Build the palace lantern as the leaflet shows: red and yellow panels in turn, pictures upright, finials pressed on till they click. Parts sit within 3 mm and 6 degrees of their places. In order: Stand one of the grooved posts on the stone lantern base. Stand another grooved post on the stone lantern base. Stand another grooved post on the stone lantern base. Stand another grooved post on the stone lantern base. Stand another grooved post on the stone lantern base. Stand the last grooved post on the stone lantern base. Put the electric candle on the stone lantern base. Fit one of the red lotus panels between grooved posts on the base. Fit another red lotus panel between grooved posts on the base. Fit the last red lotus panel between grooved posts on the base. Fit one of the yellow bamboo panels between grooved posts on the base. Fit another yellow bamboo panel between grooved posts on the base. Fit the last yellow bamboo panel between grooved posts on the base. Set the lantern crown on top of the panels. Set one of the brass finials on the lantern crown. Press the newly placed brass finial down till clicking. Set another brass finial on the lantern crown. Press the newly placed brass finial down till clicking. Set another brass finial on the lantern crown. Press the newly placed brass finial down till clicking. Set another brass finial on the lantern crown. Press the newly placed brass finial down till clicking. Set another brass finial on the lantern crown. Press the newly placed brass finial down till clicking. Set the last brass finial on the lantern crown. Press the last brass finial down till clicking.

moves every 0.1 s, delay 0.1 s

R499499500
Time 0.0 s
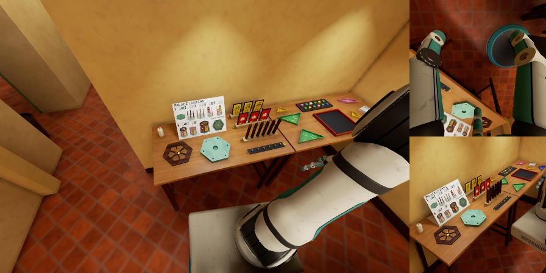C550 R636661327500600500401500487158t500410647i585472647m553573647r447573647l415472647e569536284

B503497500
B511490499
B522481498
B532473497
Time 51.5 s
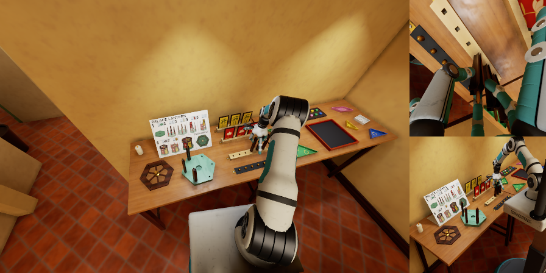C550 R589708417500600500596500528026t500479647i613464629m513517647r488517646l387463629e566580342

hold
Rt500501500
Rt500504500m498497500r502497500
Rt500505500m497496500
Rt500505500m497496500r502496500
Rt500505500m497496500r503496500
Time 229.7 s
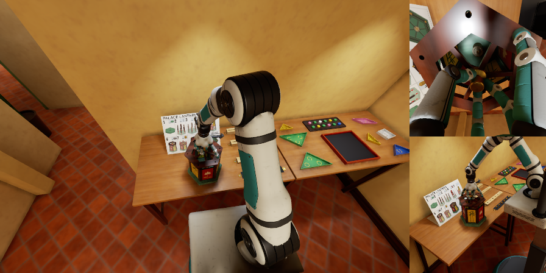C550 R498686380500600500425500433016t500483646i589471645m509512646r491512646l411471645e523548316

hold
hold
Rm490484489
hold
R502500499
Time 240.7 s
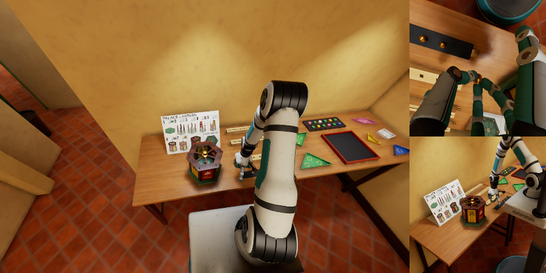C550 R556717372500600500411500545009t500486645i592470644m507510646r493510646l408470644e551560332

R468460501
R467462501l502500500
R463466501
R459471502
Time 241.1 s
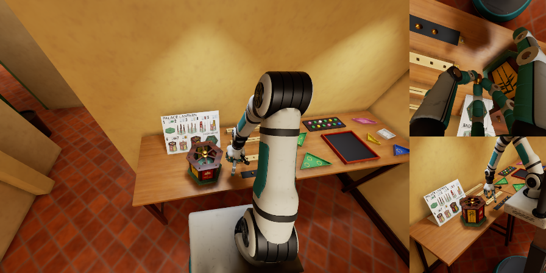C550 R541700373500600500411500545009t500486646i589471645m508510646r493510647l410470644e542549321

R455478502
R453484502
R452486502
R452486502
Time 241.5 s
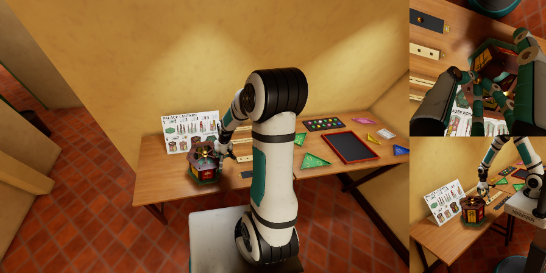C550 R522690374501600500411500545009t500486646i589471645m508510646r493510647l411471645e533545315

R452485502
R452485502
R452486502
R453487502
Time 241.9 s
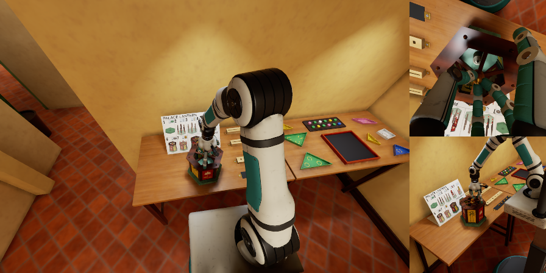C550 R500684375501600500411500545009t500486646i589471645m508510646r493510647l411471645e524545312

R456491501
R460498501
R470511501
R482521500
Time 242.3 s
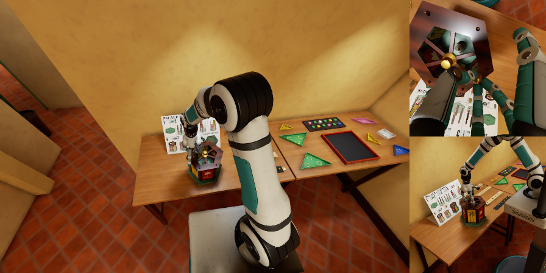C550 R480681376501600500411500545009t500486645i589471645m508510646r493510647l411471645e517547312

R493522500
R499517499
R501509499
hold
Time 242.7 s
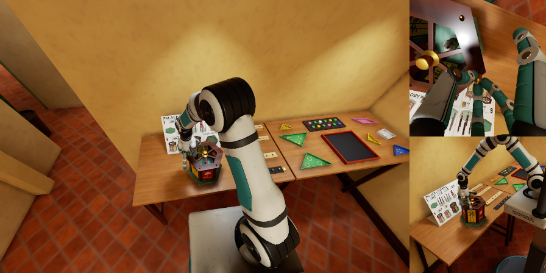C550 R475690376500600500411500545009t500486645i589471645m508510646r493510647l411471645e512552316

R501499499
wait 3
R502499499
hold
hold
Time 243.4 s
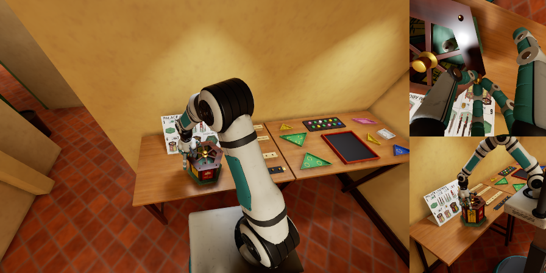C550 R475691376500600500411500545009t500486645i589471645m508510646r493510647l411471645e511553317

hold
R502500500
R502502500
R501504499r511482486l500501501
R501505499
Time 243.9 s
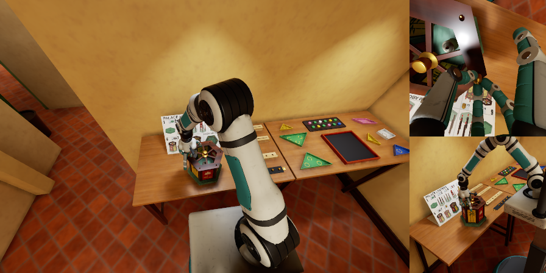C550 R475692376500600500411500545009t500486645i589471645m508510646r493510647l411471645e511553317

R501505499
R502505499
R502504499
R501504499
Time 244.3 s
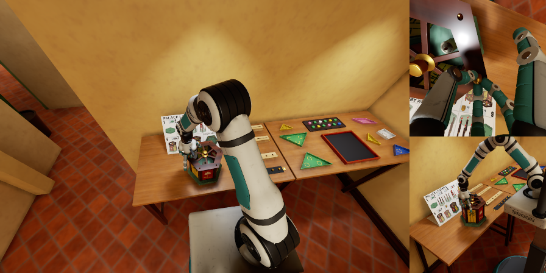C550 R475694376500600500411500545009t500486646i589471645m508510646r493509646l411471645e511554318

R501502499
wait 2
Rt500518489m490487490r509485490
R501499499t500507496m496495496r503494496
Rt500499500m500501500r500501500
R501499499
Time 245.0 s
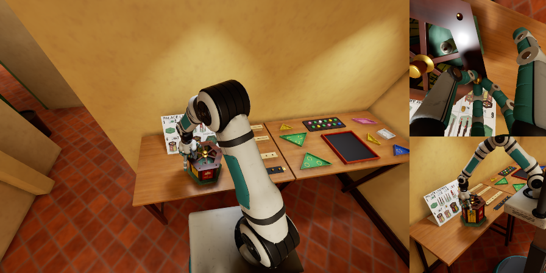C550 R475695376500600500411500545010t500486646i589471645m508510646r493510647l411471645e510555319

R501498499m500501500r500501500
R501497499t500500499m501500500r499500500
R502494498t500499499m501501499r499501499
R502491498t500498499r499501499
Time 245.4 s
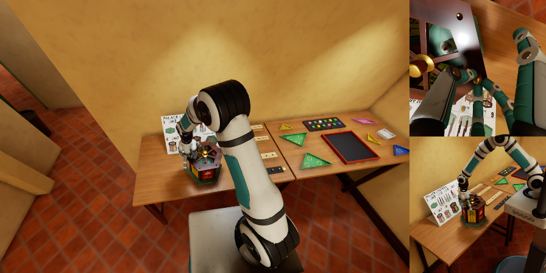C550 R475694376500600500411500545014t500484646i589471645m509512647r492512647l411471645e510555319

R501491498
R501493498t500499500i504499498m501501500r499501500l496499498
R501495499t500500501i512496493m501502501r498502501l487496492
Ri513496492l483494489
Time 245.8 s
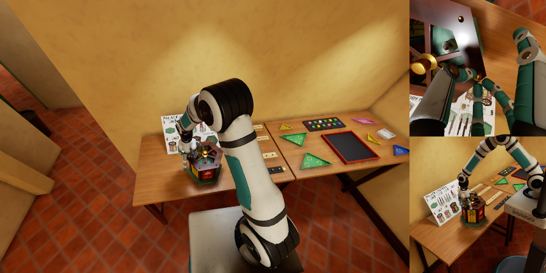C550 R475691375500600500411500545017t500482645i590471644m510512646r491512646l410471645e511553317

Ri513496492l483494488
Ri510497493r499501500
Ri511496492m499499501r501498500l492497493
Rt500504501m497497501r503496500
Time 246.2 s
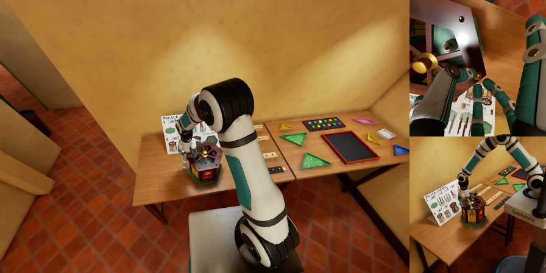C550 R475691376500600500411500545019t500482646i606466635m510514646r490514647l391465633e512553317

R501500499m497496500
R501501499t500505500m496495499r503495499
R501501499t500506499m496495499r503495499
R501501499t500506500m497495500r503496500
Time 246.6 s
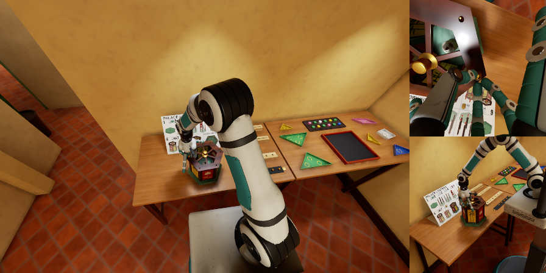C550 R475691376500600500411500545010t500486647i612463629m508510647r492510647l387463629e511553317

R502502498t500505500m496495500r504496500
R502503498m495494501r505495502
R502505498t500504497i500500501m495495496r505496497l501500501
R503508497t500506496i497501503r505496494l503501503
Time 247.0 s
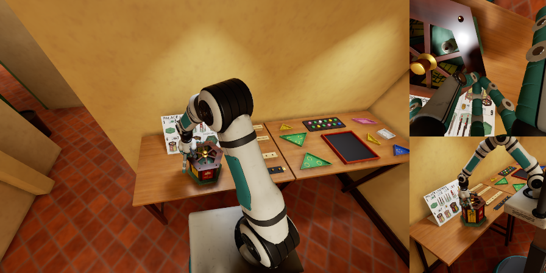C550 R475692376500600500411500545002t500491647i613463629m506507649r493506649l387463629e511553317

R503510496r505498494l505502504
R503508497l503501503
Rr505497497l503501503
hold
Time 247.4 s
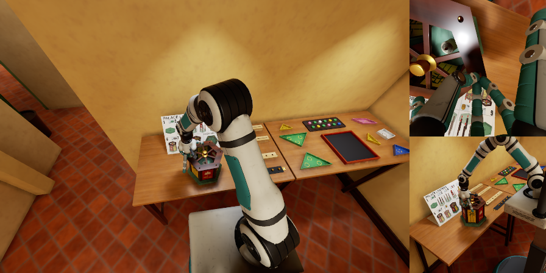C550 R475693376500600501411499545002t500492646i609465633m507507647r493507647l391465632e511553318

Ri501500499l501500500
R502506497t500503498m496497497r504497497
R502498497t500501499i501500500m499499499r501499499
R503488498t500499500m501500500r500501500
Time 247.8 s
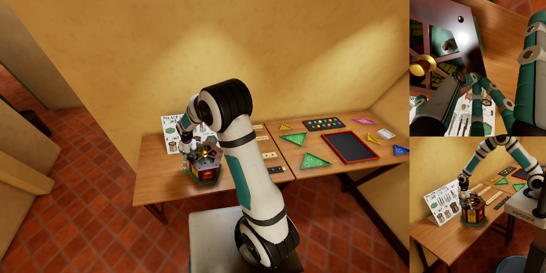C550 R475693376500600501411499545002t500492646i607465634m507507647r493507647l394465635e511553318

R505474499m500501500l496499497
R509464498t500496501i502499498m501503500r499503500
R520469497t500493501i504499497m502506500r498505500
R531482498t500490501i504499497m504508500r496507500l496499496
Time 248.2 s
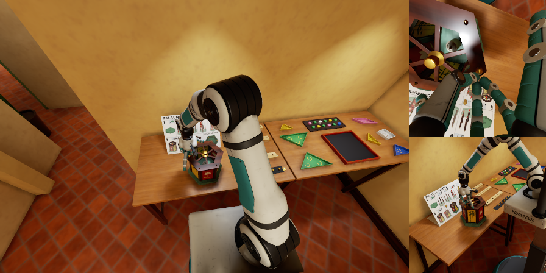C550 R477683375500600500411500545005t500491646i608465633m508508647r493508647l393465635e515548312

R542497499t500489500i503499497m505509500r495509500l496499496
R548508499t500493500m504506500
R551513498l494498494
R551514498i503499497
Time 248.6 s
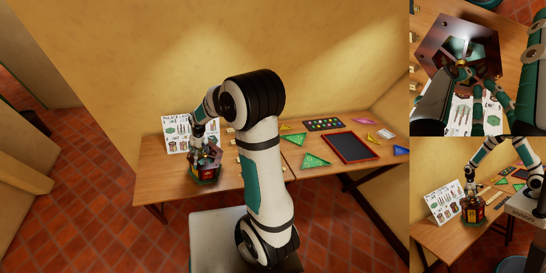C550 R494681375500600500411500545025t500479646i610464631m512516647r488516646l392465634e523544311

R551514498
R551513498l496499496
R551513498
R551514499i503499497
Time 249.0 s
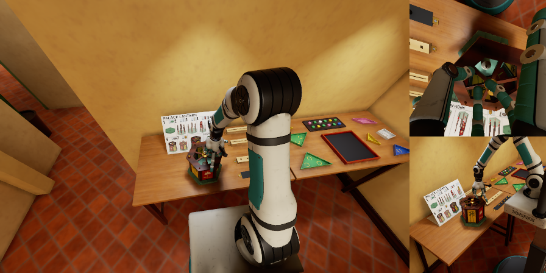C550 R515687374499600500411499545028t500478647i611464631m513518647r487518647l390465632e531544313

R551516498
R549519498
R545525498
R542530498
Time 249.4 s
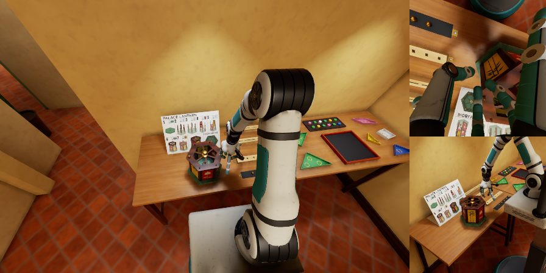C550 R537695374499600500411499545028t500478647i611464631m513518647r487518647l391465632e540547318

R540533498
R540534499
R540534498
R540533498
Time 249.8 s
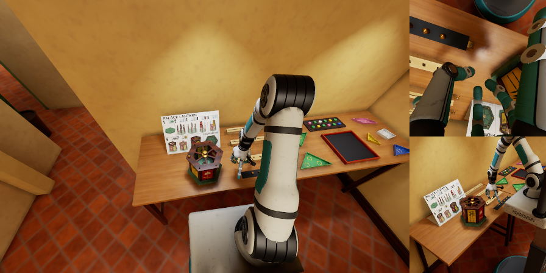C550 R555709374499600500411499545028t500478647i611464631m513518647r487518647l391465632e550555328

R539533498
R539533498
R536530498
R532527498
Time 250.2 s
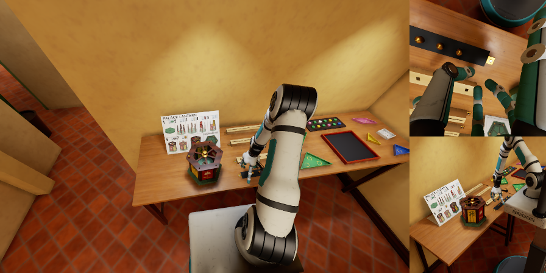C550 R572724374499600500411499545028t500478647i611464631m513518647r487518647l391465632e562567336

R525521499
R518515499
R509507499
hold
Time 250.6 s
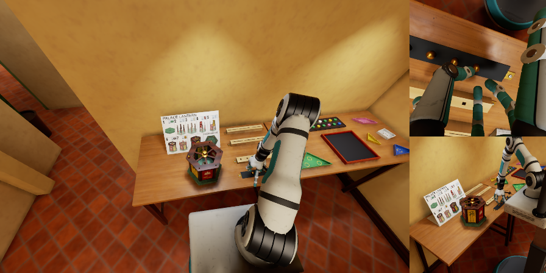C550 R583734373499600500411499545028t500478647i611464631m513518647r487518647l391465632e570576339

R500499499
hold
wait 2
R499499499
R498499499
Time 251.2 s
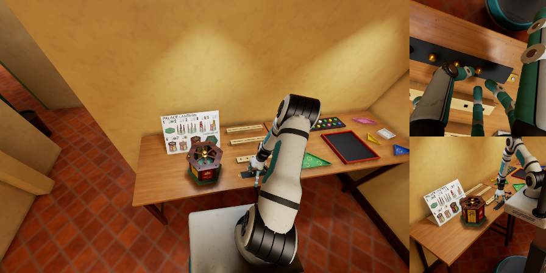C550 R584735373500600500411500545028t500478647i611464631m513518647r487518647l391465632e570577339

hold
hold
hold
R500509499
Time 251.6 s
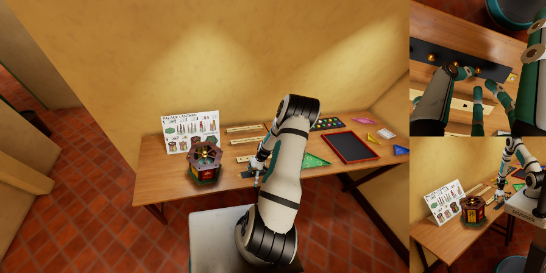C550 R583734373500600500411500545028t500478647i611464631m513518647r487518647l391465632e570577339

R500518498
R500520498
R500516500
R500510499
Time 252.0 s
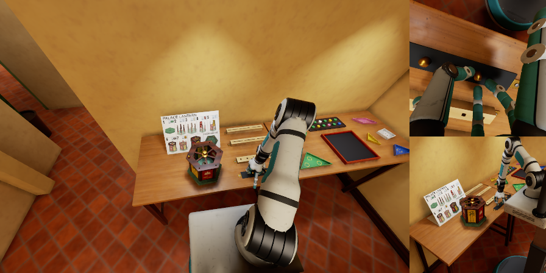C550 R583742373500600500411500545028t500478647i611464631m513518647r487518647l391465632e571582341

hold
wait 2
Rt500502500i501499498m499498500r501499500
Rt500505500m497495500r503496500
hold
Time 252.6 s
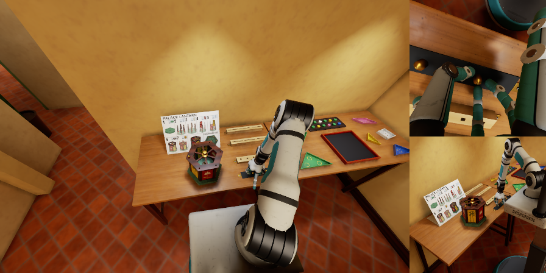C550 R583743373500600500411500545027t500478647i611464631m513517647r487518647l391465632e571584342

Rt500505500i503499497m496495500r503496500
Rt500505500m496495500r503496500
Rt500505500m496495500r503496500
Rm499498499r503495500
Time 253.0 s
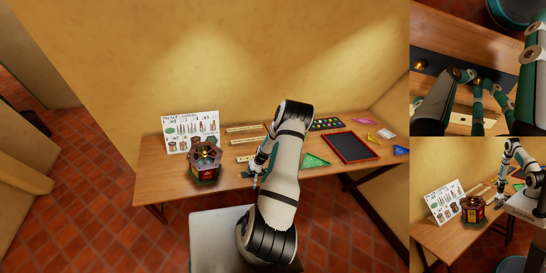C550 R583743373500600500411500545015t500485647i609464632m509512647r490513647l391465632e571584342

Rt500502499m498497498r501499499
Rt500510494i502500498m493491494r505493495l498499498
Rt500518488i499501501m488485489r510487489l501500501
Ri496502504m489485489l504501504
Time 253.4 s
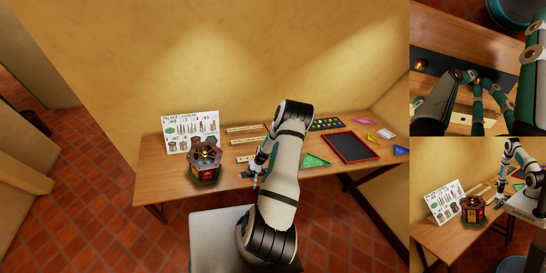C550 R583743373500600500411500545012t500486647i609464632m508511647r492512647l391465632e571584342

Ri495502504l506502505
Rt500516490i495502504m490486490l506502505
Ri496501503r509488491l505502504
Ri495501503
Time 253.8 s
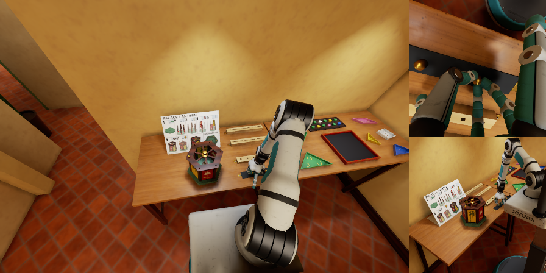C550 R583743373500600500411500545010t500487646i604467637m507510647r492511646l396466637e571584342

R500498499
R500492499
R499485499i496502503l501500501
R494476500i495502503
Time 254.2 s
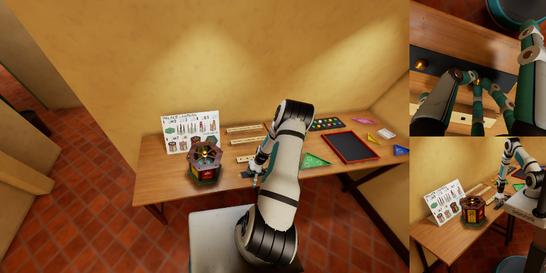C550 R583742373500600500411500545010t500487646i598468640m507510647r492511646l399468639e571583342

R486469502
R475465506500499500500i499500501r510488491
R467465508i499500501
R462465509500499500500t500517489i499500500m489485489r510487490
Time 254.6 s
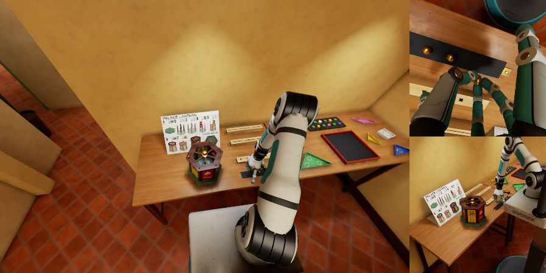C550 R577730375500600500410500544010t500487646i594469643m507510647r492511646l400468640e565573338

R462464509500498500500t500519487i503499498m488483487r511485488
R462464509t500521485i502499498m487482485r513484487
R462464509499498501500t500522485i499500500m487481485r513483487
R462464510i499501501
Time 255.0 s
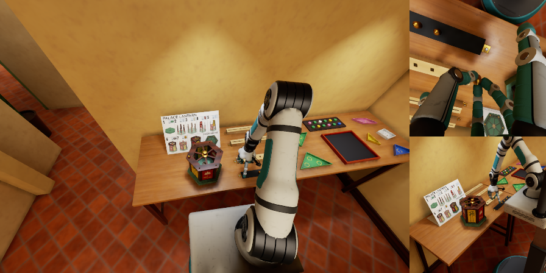C550 R561715379501600501409500542010t500487646i596469642m507510647r492511646l400468640e553561333

R462465509500498501500i497501502
R462465509500498500500
R462466509500498500500i500500499r513483486
R459470511500498501500
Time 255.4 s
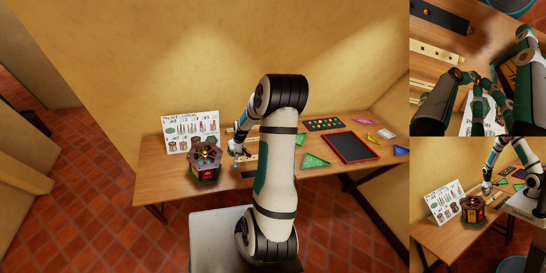C550 R544699383501600500408501540010t500488646i593470644m507510647r492511646l400468640e543552325

R456476511500498501500i499500500
R454481512500497501500i496501502
R452485512
R452486512500498500500
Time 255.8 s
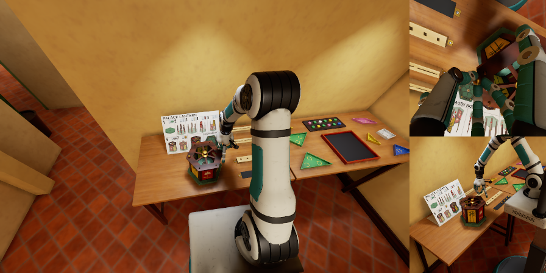C550 R525688388500600500407500536010t500488646i592470644m507510647r492511646l400468640e534549321

R452486512500497500500
R452486512
R452487512500498501500
R454491512500498501500
